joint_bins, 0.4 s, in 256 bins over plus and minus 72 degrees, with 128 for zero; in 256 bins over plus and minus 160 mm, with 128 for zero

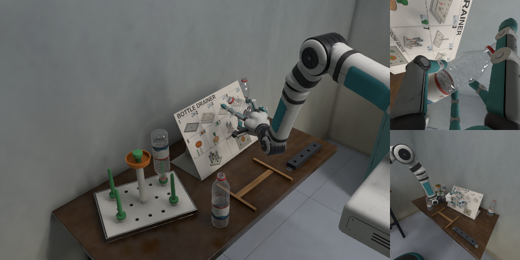R joints 16 74 90 15 -75 37, 753 -265 257, 86 -51 -1, -34 -57 75, 62, tips 0 -38 146, 109 -35 133, 23 32 147, -23 32 147, -104 -34 137. Torso joints 964. Base. Camera 11 790 997, 59 -60 -54, -72 -69 -2

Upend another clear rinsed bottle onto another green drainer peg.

116 121 138 126 125 104 77 128 128 128 128 128 128 128 128 128 128 128 128 128 128 128 128 128 128 128
